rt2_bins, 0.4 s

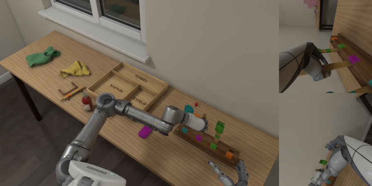R 462 -291 412, 69 72 -6, 67 -67 -32, 104, tips 9 -10 133, 25 112 135, 7 113 135, -11 113 131. L 734 -66 185, 76 0 -65, 0 100 0, 10, tips 15 -31 134, 17 -65 135, 7 -49 68, -11 -47 60. Base. Camera -75 -378 1285, 51 48 -72, 64 -77 -5

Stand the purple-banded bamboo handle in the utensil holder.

0 128 128 128 128 128 128 0 128 128 128 128 128 128 128 128 128 128 128 128 128 128 99 129 128 128 255 128 128 128 128 128 128 128 128 128 128 128 128 128 128 128
